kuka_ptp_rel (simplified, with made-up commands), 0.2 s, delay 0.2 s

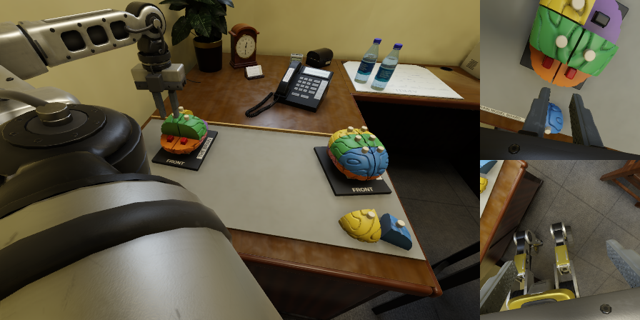R joints 136 48 -98 120 -50 98 -107, 299 -165 1103, 0 0 -100, 0 -100 0, 110. L joints 82 115 -80 103 -84 94 41, 213 571 932, -3 -4 -100, 79 -61 0, 25. Torso joints 357. Base. Head 54 45. Camera 87 66 1232, 41 58 -71, 81 -58 0

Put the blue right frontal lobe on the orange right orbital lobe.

L: PTP_REL {A1 -0.76, A2 7.54, A3 -3.08, A4 10.70, A5 0.98, A6 -3.91, A7 8.79}
